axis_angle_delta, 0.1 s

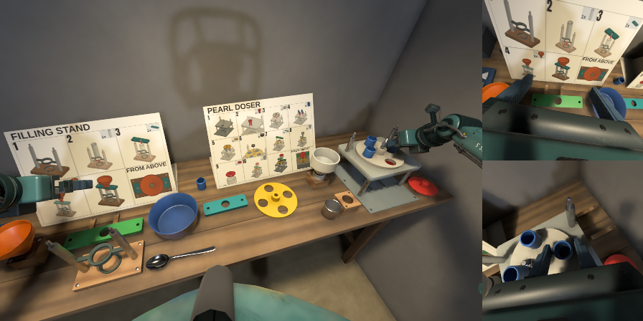R 612 -604 150, 65 -6 -76, -10 -100 -1, 45. L 451 382 225, 70 4 -71, 5 -100 -1, 110. Base. Camera 112 -8 577, 74 -7 -67, -10 -99 0

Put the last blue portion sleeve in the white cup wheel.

right position: -0.3 0.0 0.8
base: 0.0 0.0 0.0
